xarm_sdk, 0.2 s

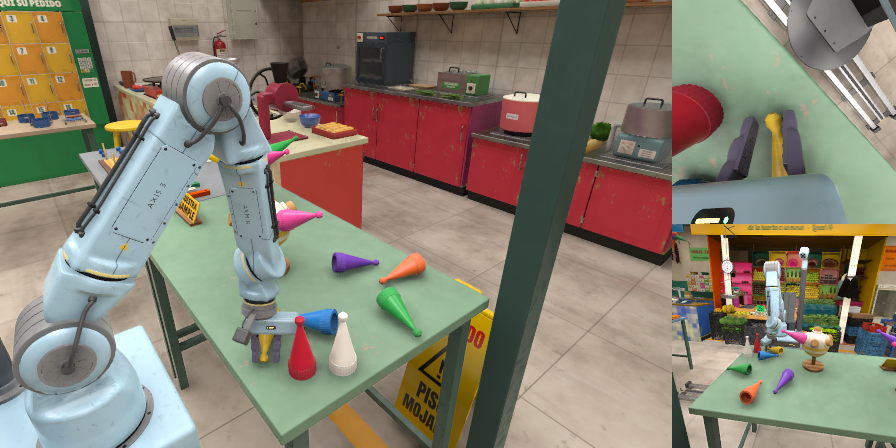R 340 -20 837, -21 -17 -96, -82 56 8, 30. Camera 94 -589 1421, 55 71 -44, 79 -62 -1
arm.set_servo_cartesian([339.8, -20.5, 837.1, 175.1, -15.1, -123.2])
arm.set_gripper_position(353)

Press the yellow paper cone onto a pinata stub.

arm.set_servo_cartesian([339.9, -20.5, 837.1, 175.0, -15.0, -123.1])
arm.set_gripper_position(0)
